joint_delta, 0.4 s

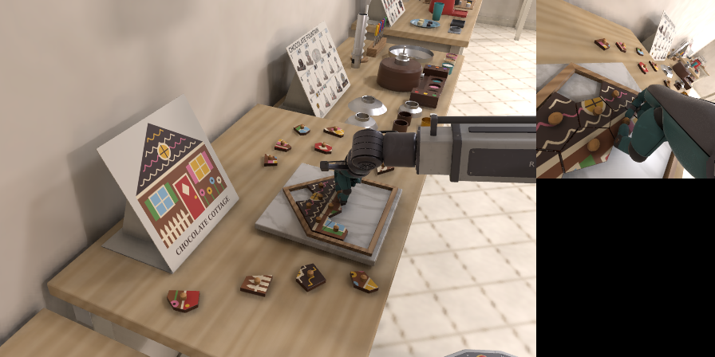R joints -30 80 45 -36 -71 81, 587 205 27, -1 2 -100, 75 -66 -2, 0, tips 18 33 104, 19 60 104, 7 32 70, -8 28 65, -17 31 56. Torso joints 670. Base. Camera 29 1027 721, 59 -59 -55, -69 -72 4

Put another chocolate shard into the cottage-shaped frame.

R502513498503490491510t500493500i498509501m500503512r500502508l500500511 B500500500
